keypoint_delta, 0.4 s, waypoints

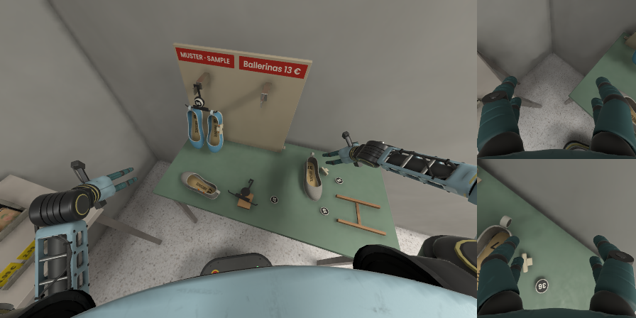R 461 571 444, 16 77 62, 90 -37 23, 109, tips 19 -63 131, 19 62 131, -19 63 131, -19 -62 131. L -434 486 255, -30 71 64, 91 0 42, 112, tips 19 66 131, 19 -66 131, -19 -66 131, -19 66 131. Base. Camera 688, 0 81 59, 100 0 0

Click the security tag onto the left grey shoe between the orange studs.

R489501493518492509488504495t500510500i500491500m500492500r500508500 L500500500500500500500500500m500500500r500500500 B500500500
